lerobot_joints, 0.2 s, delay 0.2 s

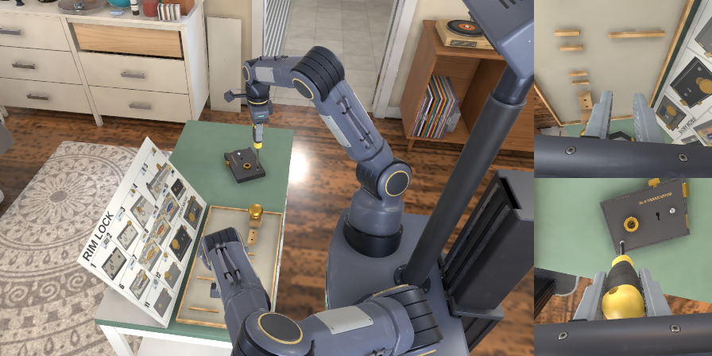R joints -26 42 -81 92 30 65 106, 424 -431 182, -1 -1 -100, 32 -95 0, 33. L joints 22 49 50 111 -57 34 -33, 452 3 115, 15 -49 -86, 98 -2 19, 22. Torso joints 565. Base. Camera 290 564 948, 7 -72 -69, -99 -12 3
{"right_j1.pos": -25.9, "right_j2.pos": 41.5, "right_j3.pos": -80.8, "right_j4.pos": 92.3, "right_j5.pos": 29.6, "right_j6.pos": 65.2, "right_j7.pos": 106.0, "right_grip.pos": 30, "left_j1.pos": 22.0, "left_j2.pos": 48.9, "left_j3.pos": 50.4, "left_j4.pos": 111.0, "left_j5.pos": -57.4, "left_j6.pos": 33.9, "left_j7.pos": -33.5, "left_grip.pos": 20, "t1.pos": 564.9, "forward.pos": 0.0, "left.pos": 0.0, "turn_left.pos": 0.0}

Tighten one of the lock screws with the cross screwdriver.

{"right_j1.pos": -23.1, "right_j2.pos": 33.2, "right_j3.pos": -70.0, "right_j4.pos": 92.8, "right_j5.pos": 17.9, "right_j6.pos": 61.0, "right_j7.pos": 66.2, "right_grip.pos": 0, "left_j1.pos": 22.0, "left_j2.pos": 48.9, "left_j3.pos": 50.3, "left_j4.pos": 111.0, "left_j5.pos": -57.5, "left_j6.pos": 33.8, "left_j7.pos": -33.4, "left_grip.pos": 20, "t1.pos": 565.7, "forward.pos": 0.0, "left.pos": -0.1, "turn_left.pos": 0.0}
